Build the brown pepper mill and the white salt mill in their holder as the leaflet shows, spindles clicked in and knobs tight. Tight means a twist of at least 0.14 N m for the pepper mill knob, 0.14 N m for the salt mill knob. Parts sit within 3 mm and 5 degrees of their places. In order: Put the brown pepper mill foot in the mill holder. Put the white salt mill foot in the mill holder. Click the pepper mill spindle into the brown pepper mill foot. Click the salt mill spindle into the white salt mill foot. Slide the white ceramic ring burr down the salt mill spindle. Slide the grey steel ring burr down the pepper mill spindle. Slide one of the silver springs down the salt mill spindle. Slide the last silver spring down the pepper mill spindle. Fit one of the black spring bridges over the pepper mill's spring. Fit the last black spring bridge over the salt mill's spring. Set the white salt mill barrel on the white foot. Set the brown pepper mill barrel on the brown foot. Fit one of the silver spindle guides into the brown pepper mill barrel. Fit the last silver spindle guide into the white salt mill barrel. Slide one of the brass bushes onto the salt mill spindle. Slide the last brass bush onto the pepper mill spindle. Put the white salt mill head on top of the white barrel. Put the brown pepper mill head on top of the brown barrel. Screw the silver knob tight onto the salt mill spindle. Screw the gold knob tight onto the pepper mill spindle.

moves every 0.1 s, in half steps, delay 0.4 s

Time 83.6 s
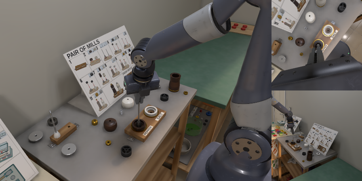C535 R503623411493596526595499530005e561511360

R500520500
R499520501
hold
R499510501
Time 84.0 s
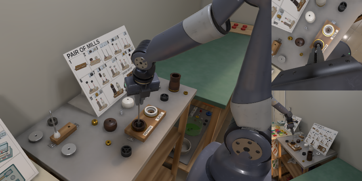C535 R503625411491596527595500530005e560511361

R499502501
R500496500
R499488501
hold
hold
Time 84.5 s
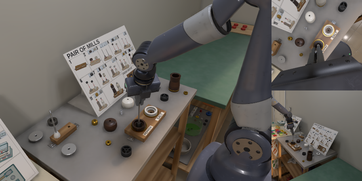C535 R503625411491596527595500530005e560512361

R499494501
R501498501500500500513
R501500501
hold
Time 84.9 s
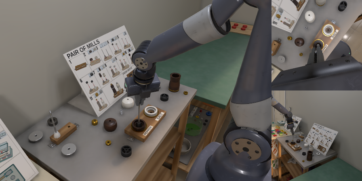C535 R503625411492596526595500530005e560512361

hold
R500498500
R500490500
R500478500
R500454500
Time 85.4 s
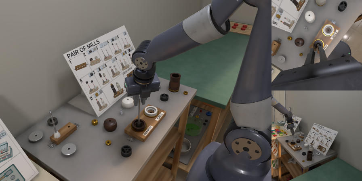C535 R504625411492596526595500530018e560512361

R493436499500498500506
R464438494500492500500
R432452488500486500500
R409474483500484500500
